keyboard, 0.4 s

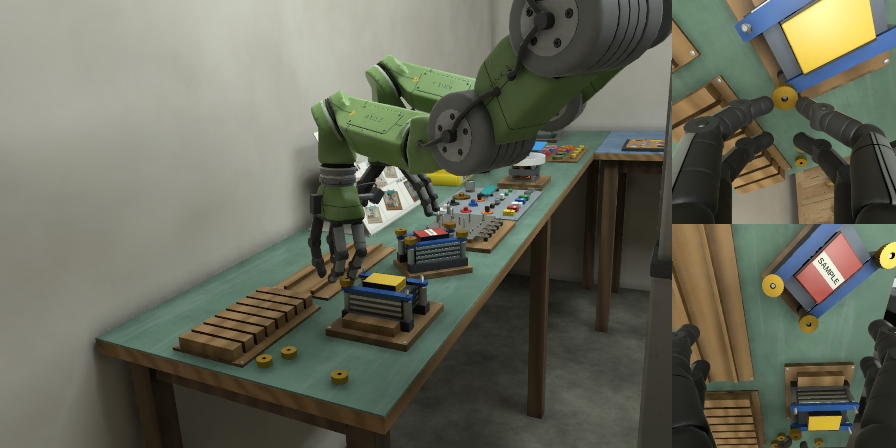R 98 314 1166, 0 100 0, 86 0 -50, 126, tips 18 -80 143, 18 80 143, -18 80 143, -18 -80 143. L -24 357 940, -8 100 -5, 51 0 -86, 18, tips 19 17 146, 18 -17 146, -18 -17 146, -18 17 146. Base. Camera 464, -2 28 96, 100 7 0

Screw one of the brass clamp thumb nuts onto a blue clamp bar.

L> d13 f2 s8 q51
